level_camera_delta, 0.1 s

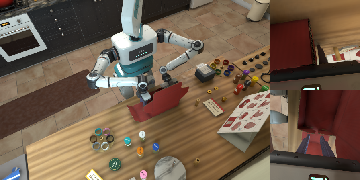R -15 1069 683, -1 100 2, 46 2 -89, 43. L 241 1144 750, 36 64 -68, 89 -2 46, 20. Base. Camera 1166, -6 80 60, 100 7 0

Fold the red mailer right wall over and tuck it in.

R474483488488476495458 L499507497494504500489 B500500500
